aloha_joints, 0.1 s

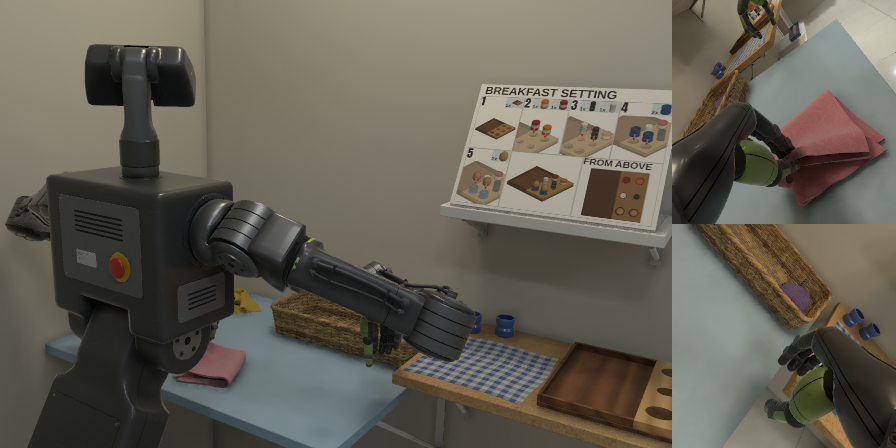R joints 39 66 -59 125 39 -58 46, 421 -234 123, 0 1 -100, 96 28 0, 46, tips 15 17 124, 21 77 126, 4 77 125, -12 77 122, -27 79 109. L joints 44 70 -78 108 115 -32 -69, 364 208 64, 6 -20 -98, -26 94 -21, 0, tips 17 -36 125, 22 -53 126, 7 -51 127, -12 -47 122, -28 -49 110. Torso joints 473. Base. Camera -708 -872 707, 81 53 -23, 55 -83 2
[0.765, 1.225, -1.355, 1.886, 2.007, -0.554, -1.201, 0.00, 0.017, -0.036, 0.125, 0.022, -0.053, 0.126, 0.007, -0.051, 0.127, -0.012, -0.047, 0.122, -0.028, -0.049, 0.110, 0.674, 1.160, -1.034, 2.181, 0.679, -1.012, 0.808, 0.47, 0.015, 0.017, 0.124, 0.021, 0.077, 0.126, 0.004, 0.077, 0.125, -0.012, 0.077, 0.122, -0.027, 0.079, 0.109, 0.473, 0.000, 0.000, 0.000]

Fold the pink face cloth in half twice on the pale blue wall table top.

[0.773, 1.213, -1.361, 1.889, 1.985, -0.550, -1.174, 0.00, 0.020, -0.075, 0.105, 0.019, -0.032, 0.116, 0.005, -0.037, 0.119, -0.012, -0.047, 0.122, -0.028, -0.049, 0.110, 0.674, 1.160, -1.034, 2.181, 0.679, -1.012, 0.808, 0.48, 0.015, 0.017, 0.124, 0.021, 0.077, 0.125, 0.004, 0.077, 0.125, -0.012, 0.077, 0.122, -0.027, 0.079, 0.109, 0.473, 0.000, 0.000, 0.000]
